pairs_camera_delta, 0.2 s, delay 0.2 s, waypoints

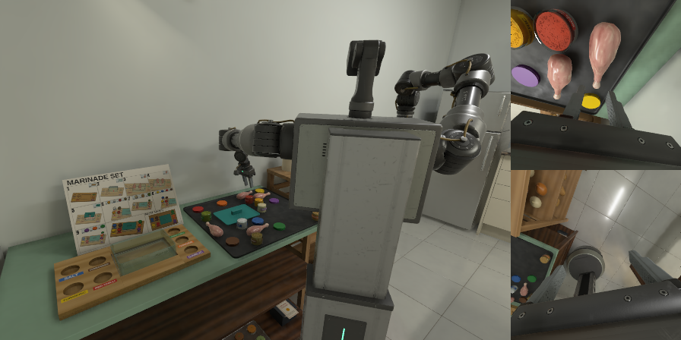R 674 -123 1197, -3 95 30, 98 9 -19, 110. L -39 88 1533, 18 86 48, -70 -23 67, 37. Base. Camera 1402, 3 -95 -30

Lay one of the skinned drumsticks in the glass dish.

R: position x=+0 y=+0 z=+0 | L: position x=+13 y=-6 z=+16 rotation rx=+3.7 ry=-3.0 rz=-5.1 | base forward=+0 left=+0 turn_left=+0.0
